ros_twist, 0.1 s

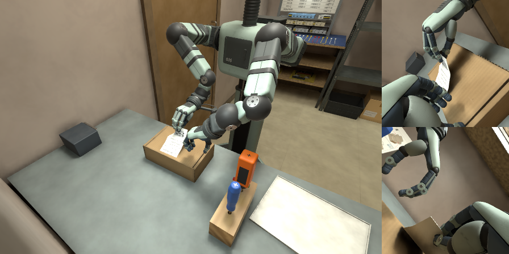R 552 60 938, 66 12 -74, 71 20 67, 0, tips 12 37 104, 16 44 105, 3 45 105, -10 39 101. L 571 180 932, -3 -2 -100, -24 97 -1, 35, tips 12 -16 104, 18 -63 105, 3 -63 106, -11 -64 102. Base. Camera 922 507 1391, -55 -57 -61, -71 70 -2

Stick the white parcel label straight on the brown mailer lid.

right_twist: {linear: {x: -0.043, y: -0.012, z: -0.079}, angular: {x: 0.00, y: 0.00, z: 0.00}}
right_gripper: {position: 0.000}
right_thumb: {thumb_x: 0.000, thumb_y: 0.000, thumb_z: 0.000}
right_index: {index_x: 0.000, index_y: 0.000, index_z: 0.000}
right_middle: {middle_x: 0.000, middle_y: 0.000, middle_z: 0.000}
right_ring: {ring_x: 0.000, ring_y: 0.000, ring_z: 0.000}
left_twist: {linear: {x: 0.001, y: -0.017, z: -0.009}, angular: {x: 0.00, y: 0.00, z: 0.00}}
left_gripper: {position: 0.035}
left_thumb: {thumb_x: 0.000, thumb_y: 0.000, thumb_z: 0.000}
left_index: {index_x: 0.000, index_y: 0.000, index_z: 0.000}
left_middle: {middle_x: 0.000, middle_y: 0.000, middle_z: 0.000}
left_ring: {ring_x: 0.000, ring_y: 0.000, ring_z: 0.000}
cmd_vel: {linear: {x: 0.000, y: 0.000}, angular: {z: 0.00}}
